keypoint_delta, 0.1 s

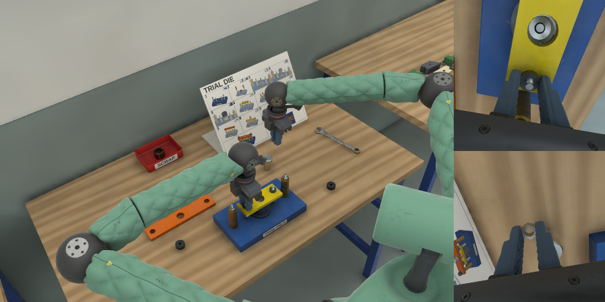R 115 1046 1177, 0 100 0, 58 0 -82, 16. L -8 1040 871, 0 100 0, 57 0 -82, 23. Base. Camera 1147, -4 68 73, 100 7 0

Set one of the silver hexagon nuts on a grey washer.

R500500500509500487491500513 L500501500510501486491501514 B500500500
